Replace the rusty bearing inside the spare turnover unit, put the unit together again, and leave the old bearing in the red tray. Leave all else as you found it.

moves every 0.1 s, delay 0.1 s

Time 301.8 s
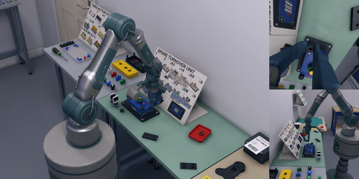C535 R517814664500600500433500426023e477672625

R490499511500462500500
R495500505500482500500
hold
hold
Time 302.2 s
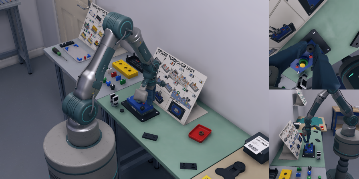C535 R515814667500600500462500408023e476672627

R499498499500500500500
R499500500
R499503500
R499506499
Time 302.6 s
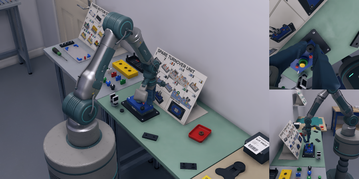C535 R515815668500600500462500408023e477673628

R499508499
R499507499
hold
hold
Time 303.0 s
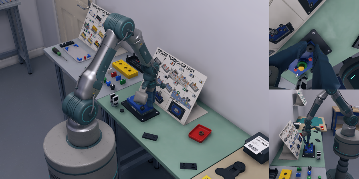C535 R515818667500600500462499408023e478674629

hold
R497498501501524499500
R495498502501549499500
R495498504501559500500
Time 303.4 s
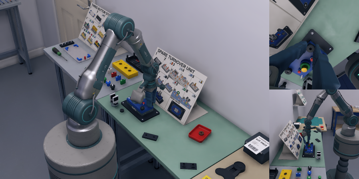C535 R514818668501600499432500427022e477674629

R496498504501559500500
R497498504501559500500
R498498504501560500500
R499498504501560500500
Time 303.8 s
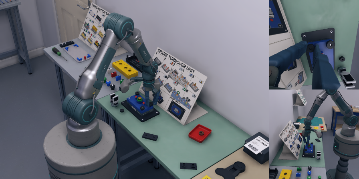C535 R513818670500600499400500507022e477675630

R500498504501560499500
R501498504500560499500
R502498503500560499500
R502498502500560499500
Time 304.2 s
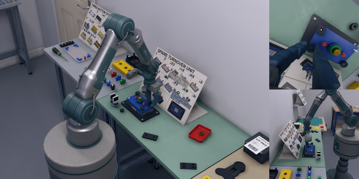C535 R515818672499600500443500582022e478676631

R502498501500556499500
R500498500500535499500
hold
hold
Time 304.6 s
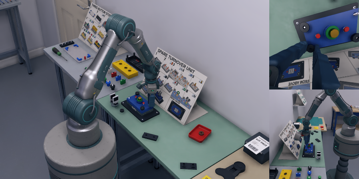C535 R516818673500600501493499600022e478676631

R497498500
R497498500499500500510
R497498501499500500507
R497498501500496500500
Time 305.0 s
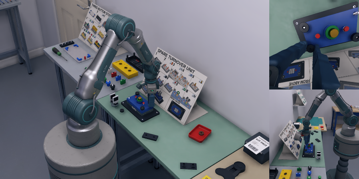C535 R515818673500600500493500600032e478676631

R496498500500475500500
R494497499500453500500
R493496497500442500500
R494495495500440500500
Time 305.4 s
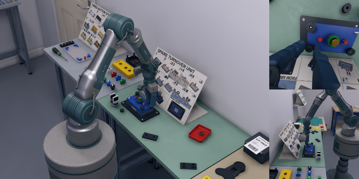C535 R513817673500600500439500580029e476675631

R495495493500440500500
R497496493500440501500
R498497492500441501500
R499498492500441500500
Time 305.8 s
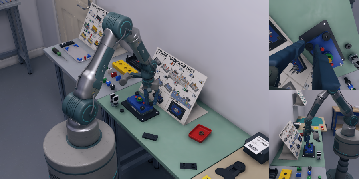C535 R512816670500600501400500502029e475673629

R501499492500440500500
R503499492499440500500
R504500493499441500500
R505501495500441500500
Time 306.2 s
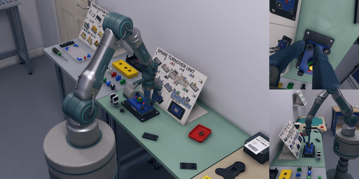C535 R513816667500600500436500423029e476673628

R506502496500440500500
R507503498500440500500
R506502500500441499500
R505502502500445499500
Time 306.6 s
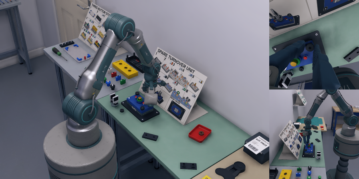C535 R516817667500600500520500402029e479674628

R503500501500465499500
hold
R499499500500499500500
hold
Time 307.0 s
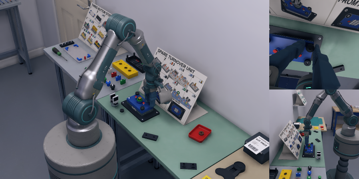C535 R517818667500600500549500413029e479675628

R499499500
R499499500500500500471
hold
R498499501501504500500
R496499500501525499500
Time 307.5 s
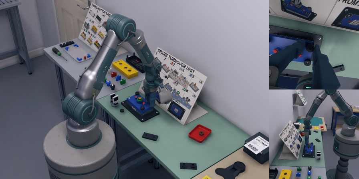C535 R517818667500600500549500413024e479675629

R494499500500548499500
R493499500500559500500
R493499501501560500500
R493499502501560500500
